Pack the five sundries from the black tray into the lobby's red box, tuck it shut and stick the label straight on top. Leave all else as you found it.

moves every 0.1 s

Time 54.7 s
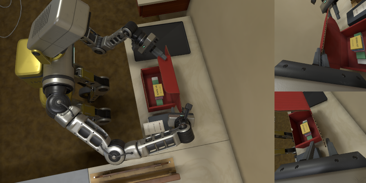C572 R549763315502576565600500497038e479734263 L534741370577529442460591493002e447780413

L500500500500500500528
hold
hold
hold
L497499502
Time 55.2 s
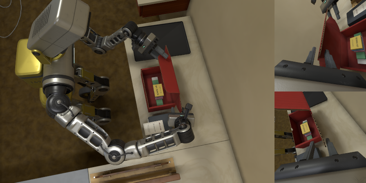C572 R549763315502576565600500497038e479734263 L534741370577529442460591493030e447780413

L488495509
L480493517500500501524
L484496521499498506500
L494501522497497513500
L503506522496496519500
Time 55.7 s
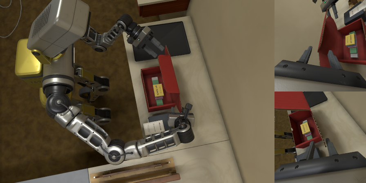C572 R549763315502576565600500497038e479734263 L528739379575535444452587490054e448780417

L509510521496495524500e526484510
L510511519496494527500e529480523
L508510518496493528500e528476533
L505509516495493528500e524474535
L504508513495493528500e521472532
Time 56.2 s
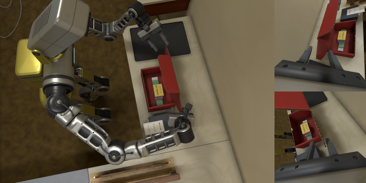C572 R549763315502576565600500497038e479734263 L532744389556564447418552476054e462769430

L503508511495493529500e519471528
L502509509495494528500e516472524
L503513504496494526500e512477518
L504518498496495522500e508483512
L506522490497497513500e503491509
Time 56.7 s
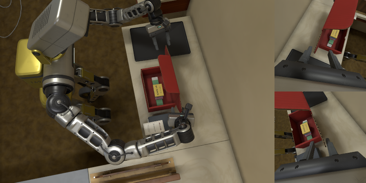C572 R549763315502576565600500497038e479734263 L534751392525580446407505463054e470755441

L507523487499498505500e499499504
L506522486
L505519487
L503511492
hold
